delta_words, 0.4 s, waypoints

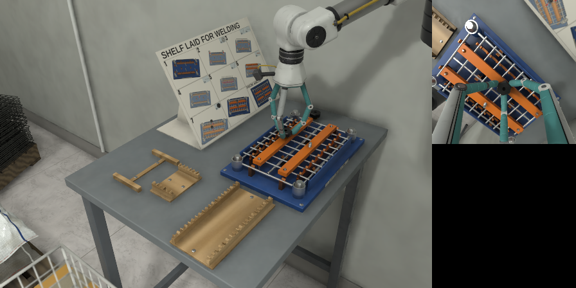R 172 565 924, 0 100 0, 45 0 90, 29, tips 0 -21 199, 18 10 199, -18 11 199. Base. Camera 640, -2 55 84, 100 3 0

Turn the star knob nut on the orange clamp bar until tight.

R right 1 cw 30 close 15t500513496i482493494m517489494 B500500500
